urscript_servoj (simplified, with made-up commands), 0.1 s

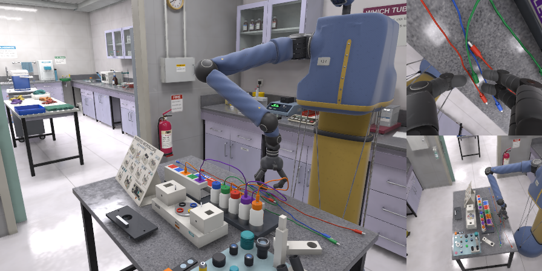R joints 79 31 -126 119 -56 -28 -136, 481 -136 47, -1 0 -100, 62 -79 -1, 28, tips 0 -26 158, 15 24 161, -15 25 160. Torso joints 918. Base. Camera 1669 499 690, -71 -65 -27, -68 74 -1
servoj([1.3711, 0.5445, -2.1972, 2.0779, -0.9809, -0.4843, -2.3699])
rq_move(208)
set_thumb([0.000, -0.026, 0.158])
set_index([0.015, 0.024, 0.161])
set_middle([-0.015, 0.025, 0.160])
set_torso([0.918])
set_base([0.000, 0.000, 0.0000])

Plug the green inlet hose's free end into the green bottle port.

servoj([1.3551, 0.5433, -2.2015, 2.0661, -0.9701, -0.5026, -2.3729])
rq_move(209)
set_middle([-0.015, 0.024, 0.160])
set_base([0.000, 0.000, -0.0002])
